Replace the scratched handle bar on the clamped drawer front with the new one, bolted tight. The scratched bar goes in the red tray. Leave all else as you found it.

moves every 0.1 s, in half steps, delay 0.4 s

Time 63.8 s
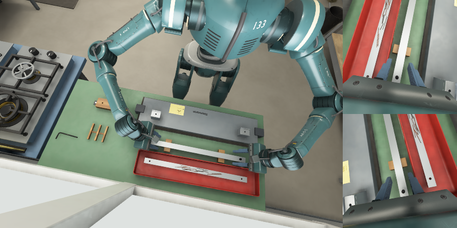C569 R500684284549587490481500402039e444630359 L584685268450586509519500598039e666634315

R507514500 L491514504
hold
R502502499
R500500500500500500494 L500500500500500500494
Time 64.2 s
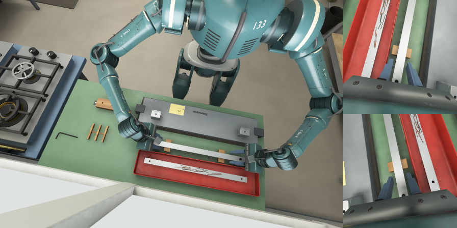C569 R502688284549587491482500402036e445632358 L582689268451587510520499598036e664636315

R500500500
R500500500500500500494 L500500500500500500494
R500500500500500500494
R500500500500500500494 L500500500500500500494
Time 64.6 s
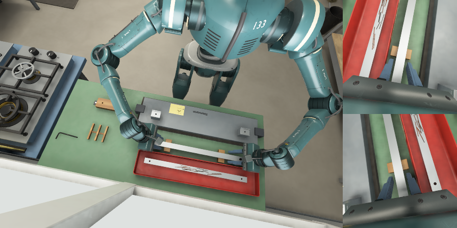C569 R502689284549587491482500402033e445633357 L582690269451587510520499598032e663636315

R500500500500500500494
hold
R500500500500500500494
R500496500 L500496500500500500494
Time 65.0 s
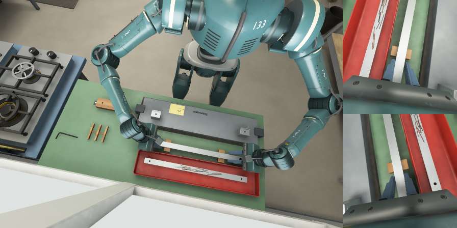C569 R502689284549587491482500402024e445633357 L582690269451587510520499598024e663636315

R500474500 L500476500
R500450500 L500450500
R501432502 L502434503
R503428508 L502428510
R510438535497500500500 L509438537497500500500
R518452568494500499500 L518452568494500502500
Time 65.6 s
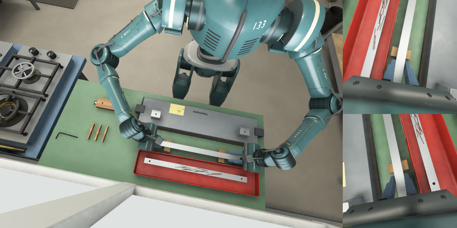C569 R502684284549587491482500402024e444631357 L582685269451587510520500598024e664634314

R524472593496502501500 L526474592494500502500
R528488602496502501500 L527490601494502502500
R525502598496500501500 L526502596494502499500
R520508584496500501500 L522506583494502499500
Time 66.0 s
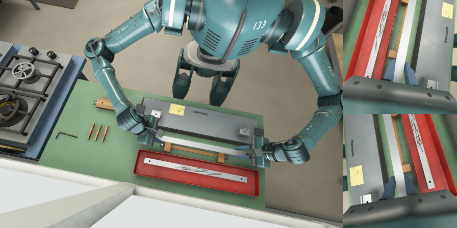C569 R504671291549587489482497402024e440625363 L584672276451587508519502598024e671629317

R513516550 L512514548
R505520518 L504520517
R501514502 L500514500
hold
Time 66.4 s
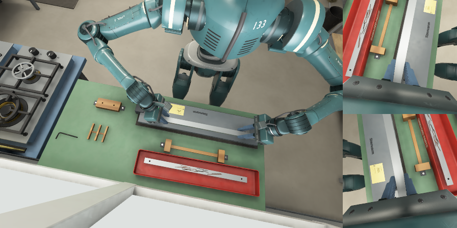C569 R510670312548587485482493402024e434620377 L589672296450586504519507598024e683624329

R500500500
hold
L500500500
hold
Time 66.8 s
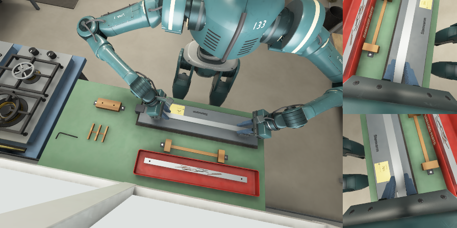C569 R510673314548587485482494402024e434621378 L590674298450587504519507598024e684625331

R500502500 L500502500
R500506500 L500506500
R498510501 L500510500
R498510501 L500510500
R498506501 L501506502
R501502502 L501502502
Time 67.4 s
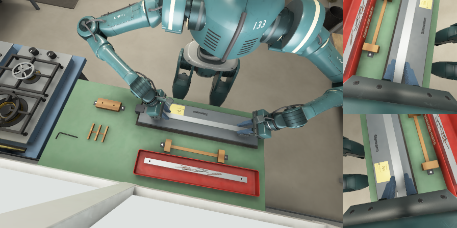C569 R510673314548587485482493402024e434621378 L590675298450587504519507598024e684625331

R500500503 L501502502
R500500503 L502502503
R500502503503500498500 L501504502503500500500
R500502500506500498500 L501504502507500500500
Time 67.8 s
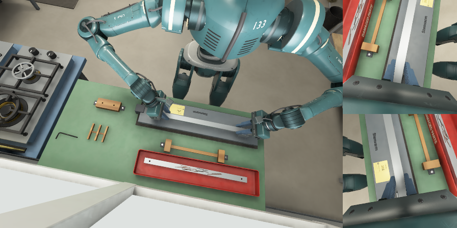C569 R510675314548587485482493402024e434621379 L590676299450587504519507598024e684625331

R499502498509500499500 L502502499509500499500
R499502498508500497500 L500502497509500499500
R499502498504500499500
hold
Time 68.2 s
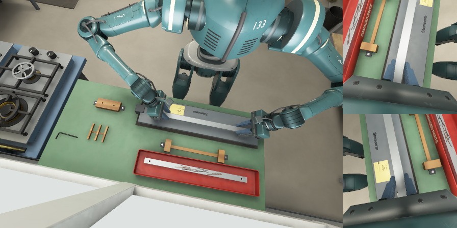C569 R510676315548586487482495402024e435622378 L590677299450586505520505598024e684626331

hold
hold
L500502500
hold
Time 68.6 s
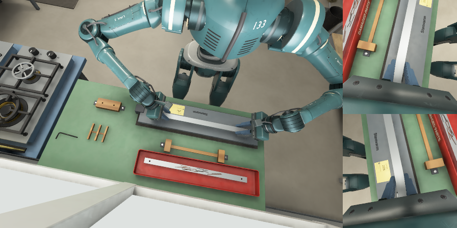C569 R510676314549586491482500402024e435623377 L590678299451587510520500598024e683626330

hold
R497500500 L497502500
R493500500 L496502501
R491500501 L491502501
R491500501 L491502501
R491500501 L494502502
L496502501
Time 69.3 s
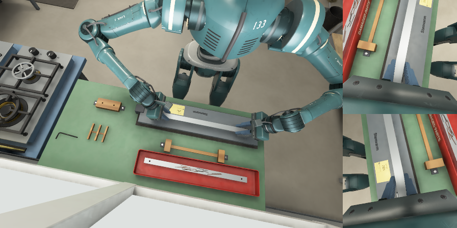C569 R510676314549586491482500402024e435622377 L589678299451587510520500598024e682627329

R494500502 L496500501
R494500502 L496500501
R493500500 L496500501
hold
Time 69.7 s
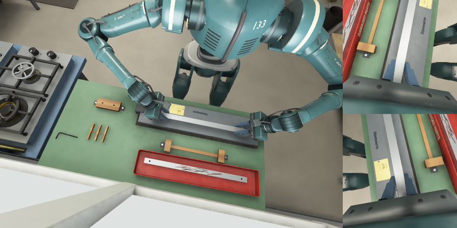C569 R509676315549586491482500402024e435622378 L588678299451586510520500598024e682627329

R494500499 L496500501
R493500500
L494500502
R500500500 L500500500
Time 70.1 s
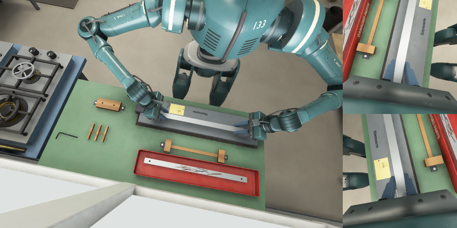C569 R508676315550586491482500402024e434621379 L587678299451586510520500598024e681628328

hold
hold
R497500500
hold
hold
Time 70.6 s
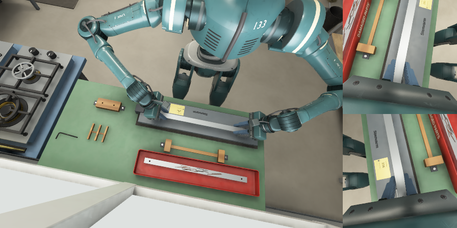C569 R508676315549586491482500402024e434621379 L587678299451587510520500598024e681628328

R500500500 L500500500
R502500499500502500516 L502502499500500500516
hold
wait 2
R500498500 L501496502
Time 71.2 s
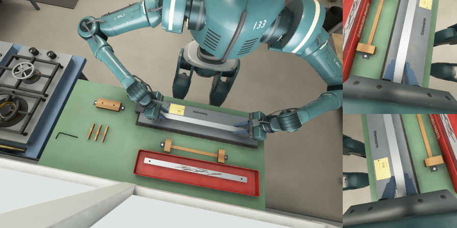C569 R508676315549586491482500402024e434621379 L587678299451587510520500598024e681628328

R500488500 L501482502
R500474500500498500494 L500464500502496499494
R498464501496490505500 L504460499514474492500
R496462501491478509494 L509466499526448484500
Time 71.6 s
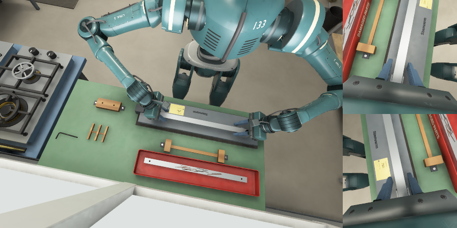C569 R508676315549586490481500402040e434621379 L587678299451587510520500598040e681628329

R491474501482458515494 L513482498534426479494
R487490502473440521494 L515496497539412475500
R485500503473432524494 L515504497539406475494
R482502503476430524495 L515504497534404476500
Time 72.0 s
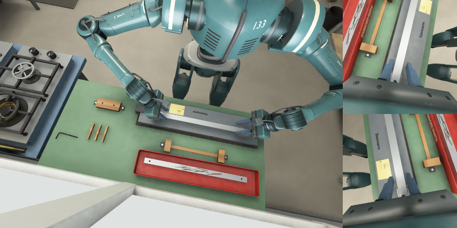C569 R508671315548587491487497401031e434620378 L588671299453588509506493600034e681625327

R482502503478428525500 L515502497530404476500
R483502504480426524500 L516502498527402476500
R483504504483426524500 L516504498525400477500
R483504504486426525500 L517504496521398478500
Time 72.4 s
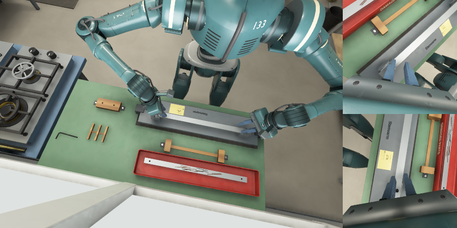C569 R505668315537593493531481407019e434619375 L591670298465593507443473577022e679626324

R482502503489424522500 L517502496517398478500
R482502503492424520500 L515502497512398479500
R482502503495424521500 L515502497511398480500e485504486
R482502503497426520500 L516502498506400481500e485504486
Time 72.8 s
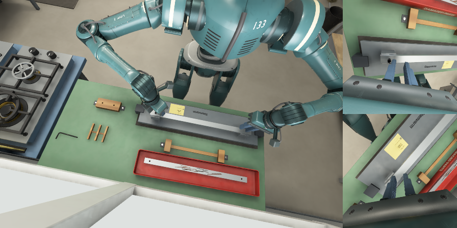C569 R501669316522597496578479441020e436620371 L595670298478597504403478513022e676627322

R487502502500436517500e505492482 L515502497503410483500e486506488
R490502502500452514500 L512502499501428487500
R494500502500472507500 L507500500500458493500
R498500501 L503500500500484497500
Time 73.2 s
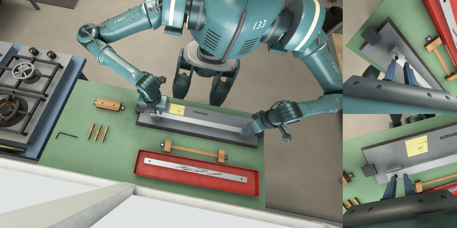C569 R497669316508600499600492494020e437620367 L598671297492600501420494441022e673628319

hold
hold
hold
R500506500 L497506500
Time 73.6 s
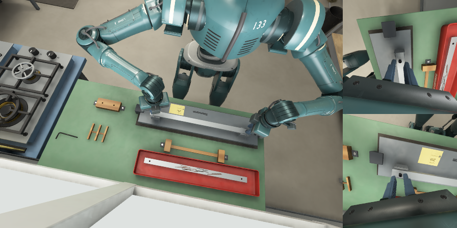C569 R495670317500600500597500525020e437619365 L600671297500600500452500412022e671629318

R500512500 L497512500
R500514500 L500514500
R501514502 L502514499
R501514502 L502514499
R500514500500500500480 L500512500500500500478
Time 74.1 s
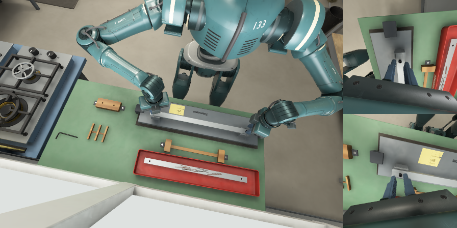C569 R495670317500600500597500524020e437620365 L600672297500600500452500412022e671630318

L500508500500502500500
R500502500500510500500 L500504500500510500500
R497500500500550503500 L500502500500550500500
R497500500500594503500 L500502500500592500500
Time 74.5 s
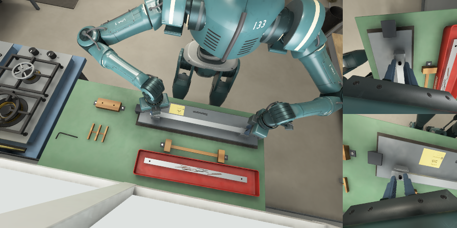C569 R495673317500600500597500524019e437621365 L600675297500600500452500412021e671631319

R497502500500616500500 L500502500499614498500
R497502500500620500500 L500502500499620498500
R497502500501620502500 L498502501499622498500
R497502500501620502500 L498502501500620500500
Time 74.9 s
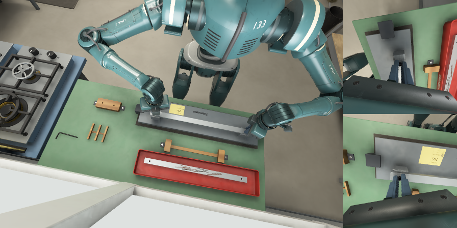C569 R496674317500600500600500500009e438622365 L600675297500600500432500427009e672630318

R497502500500620500500 L498502501500620500500
R497502500498620501500 L498502501500620500500
R497502500501620502500 L498502501500620500500
R497502500501620502500 L498502501499620498500e503480493
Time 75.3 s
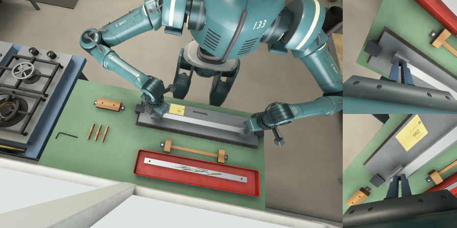C569 R496674317500600500563500422009e438624366 L600675297500600500400500507009e672627317

R497502500500620500500 L498502501499620498500
R497502500498620501500 L498504501500620500500
R497502500500620503500 L498504501500620500500
R496502501501618502500 L498504501500620500500
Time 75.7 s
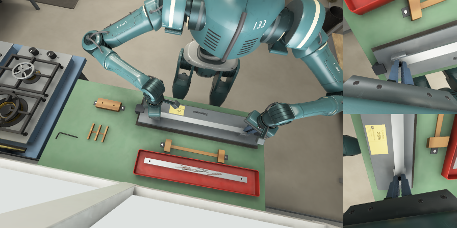C569 R496674317500600500479500402009e439626366 L600675297500600500442500582009e673624316

R496504501500620500500 L498504501500620500500
R496504501501620502500e502508503 L498504501499620498500
R496504501501620502500 L498504501499620498500
R497504502501620502500 L498504501499620498500
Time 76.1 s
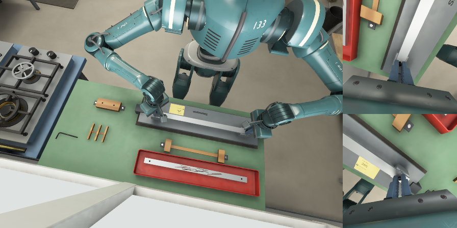C569 R496674317500600500411500455009e440629367 L600675297500600500528500596009e673621316

R497504502501620502500 L498504501502620499500
R497504502501620502500 L498504501500620497500
R497504502501620502500 L498504501499620498500
R497504502501612502500 L498504501500612500500
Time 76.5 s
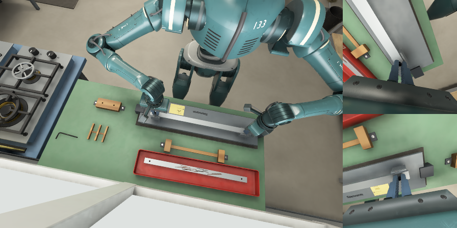C569 R496674317501600499409501541009e441631368 L600675296500600499592501539009e674619315

R497504502501572502500 L498504501500572500500e500490497
hold
R497504502503504500500
hold
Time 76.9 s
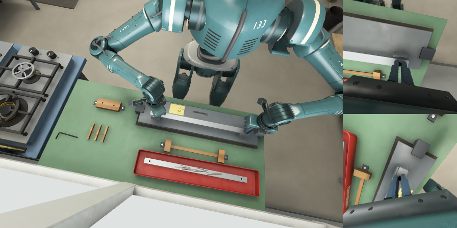C569 R496674317500600499474501597009e442635368 L600676296500600500589500454009e674617315

hold
R500500500500500500500 L500500500500500500500
hold
hold
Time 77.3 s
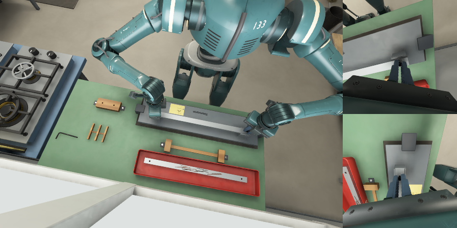C569 R496674317500600499495501600008e443636368 L600676296500600500577500436009e674616314

hold
R498502501501448502510 L498502501500450500510
R498504501501400502506 L498504501503400500506
R498504501500382500500 L498504501503382500500
R499502498500382500500 L498504501501378502500
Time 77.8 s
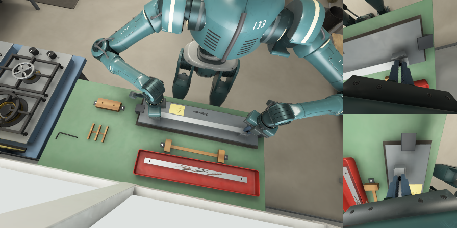C569 R496674317500600499496501600008e443636368 L600676296500600500577500436009e674616314

R499500498500382500500 L498504501501378502500
R500498500502382499500 L498504501501380502500
R500498500502382499500 L500500500500380500500
R500498500499380498500 L500498500500380500500e501504502
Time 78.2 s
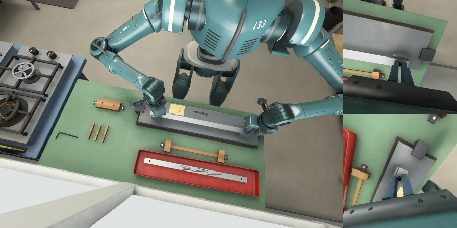C569 R495675317500600500433500574014e441633368 L600675296500600500600500499009e673619315

R500500500499382498500 L500498500501382502500
R500500500500382500500 L500500500501380502500
R500500500500382500500 L502500499500380500500
R500500500500382500500 L500500500500380500500
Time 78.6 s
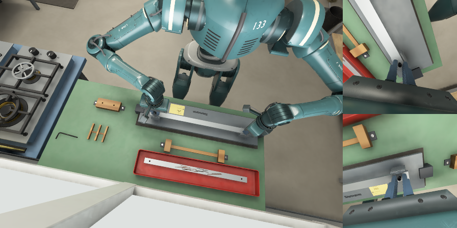C569 R495675317500600500400500496014e440629367 L600676297500600500563500578015e673621315

R500500500500382500500 L500500500501380502500
R500500500500382500500 L500500500501380502500
R500500500502380499500 L500500500500380500500
R500500500502382499500 L500500500500382500500
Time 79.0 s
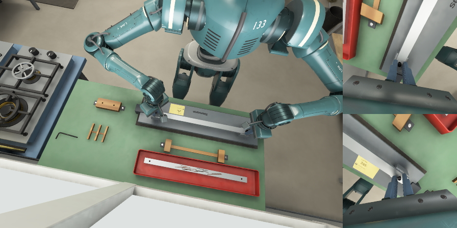C569 R495674317500600500440500420014e439627367 L600676296500600500480500598015e673623316

R500500500500382500500 L500500500500380500500e498508501
R500500500500382500500 L500502500501380502500
R500500500500382500500 L500500500501380502500
R500500500500382500500 L500500500501380502500
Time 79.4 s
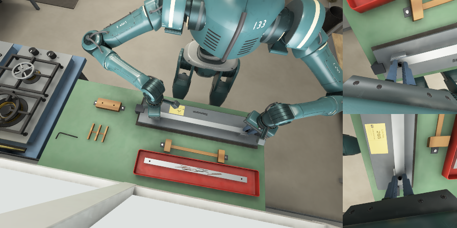C569 R495674317500600500523500403014e438625366 L600676297500600500411500546015e673627317

R500500500500380500500 L500500500500382500500
R500500500500390500485 L500500500500390500486
R500500500500432500500 L500500500500430500500
R500500500500484500500 L500500500500484500500
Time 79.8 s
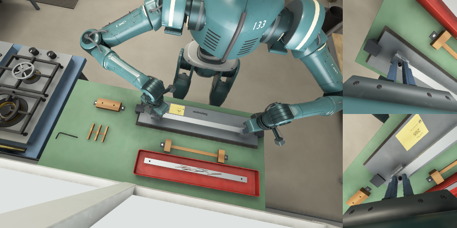C569 R495674317500600500590500456014e438623366 L600676297500600500409500459015e672629318

R497500500500546500500 L500500500500546500500
R497500500500594500500 L500500500500594500500
R497500500501616502500 L500500500499614498500
R497500500501622502500 L500502500499618498500
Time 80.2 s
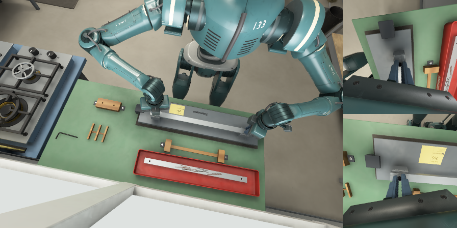C569 R496674317500600500598500517009e438622366 L600676297500600500450500413009e672631319

R497500500500624500500e501504502 L500502500499620498500
R497500500500622500500 L500502500499620498500
R497500500500622500500 L498502501499620498500e503480493
R497500500501624502500 L498502501499620498500
